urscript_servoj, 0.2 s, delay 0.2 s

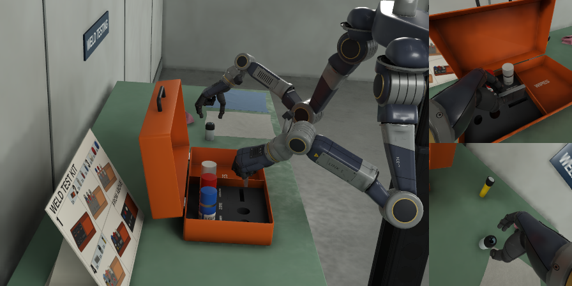R joints 38 32 -1 78 22 -79 -35, 526 -450 102, 0 0 -100, 100 0 0, 55, tips 15 12 125, 23 82 125, 7 82 125, -10 40 66, -21 39 60. L joints 93 21 -99 119 38 -67 23, 426 114 148, 1 -50 -87, -100 6 -5, 4, tips 15 -36 124, 22 -56 125, 7 -54 126, -10 -43 56, -22 -41 51. Torso joints 636. Base. Camera 569 1501 837, -3 -92 -40, -100 0 7
servoj([0.6642, 0.5515, -0.0097, 1.3623, 0.3890, -1.3835, -0.6191]) # right
rq_move(108) # right
set_thumb([0.015, 0.012, 0.125]) # right
set_index([0.023, 0.082, 0.125]) # right
set_middle([0.007, 0.082, 0.125]) # right
set_ring([-0.010, 0.040, 0.066]) # right
set_little([-0.021, 0.039, 0.060]) # right
servoj([1.6214, 0.3704, -1.7295, 2.0763, 0.6680, -1.1741, 0.3987]) # left
rq_move(245) # left
set_thumb([0.015, -0.036, 0.124]) # left
set_index([0.022, -0.056, 0.125]) # left
set_middle([0.007, -0.054, 0.126]) # left
set_ring([-0.010, -0.043, 0.056]) # left
set_little([-0.022, -0.041, 0.051]) # left
set_torso([0.636])
set_base([0.000, 0.000, 0.0000])

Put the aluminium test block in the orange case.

rq_move(107) # right
set_middle([0.007, 0.083, 0.125]) # right
servoj([1.6435, 0.4473, -1.9605, 1.9929, 0.5745, -0.9531, 0.5296]) # left
rq_move(255) # left
set_thumb([0.017, -0.067, 0.109]) # left
set_index([0.020, -0.039, 0.117]) # left
set_middle([0.005, -0.036, 0.115]) # left
set_little([-0.021, -0.041, 0.051]) # left
set_base([0.000, 0.000, -0.0002])
